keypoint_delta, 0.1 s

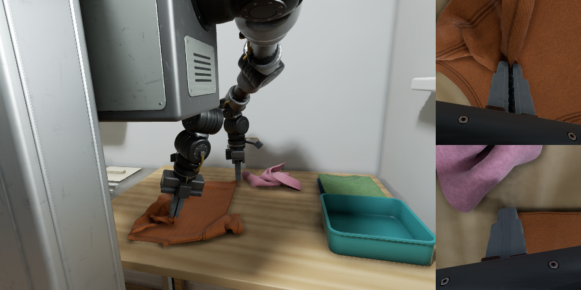R 63 358 929, 1 100 0, -1 0 -100, 0. L -141 348 647, -32 94 9, 91 29 28, 3. Base. Camera 388, -1 24 97, 100 5 0

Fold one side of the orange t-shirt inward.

R501482498498501512499500482 L497503502510503501502501498
